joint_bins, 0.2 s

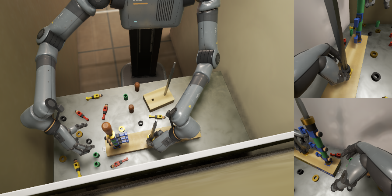R joints 18 56 -10 89 92 -67 7, 585 -324 161, -23 57 -79, 97 23 -11, 85, tips 17 -6 123, 28 94 125, 6 96 125, -13 41 66. L joints 40 15 -34 73 61 -66 0, 601 -37 77, -36 -28 -89, -72 69 8, 11, tips 17 -26 123, 25 -63 125, 6 -45 63, -14 -43 56. Torso joints 615. Camera 770 -117 949, -40 8 -91, 10 99 4

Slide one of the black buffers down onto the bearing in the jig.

108 123 135 153 134 138 141 167 128 134 128 127 122 128 128 122 128 128 128 128 128 128 128 127 128 128 128 34 128 130 128 128 126 128 128 128 128 128 128 128 128
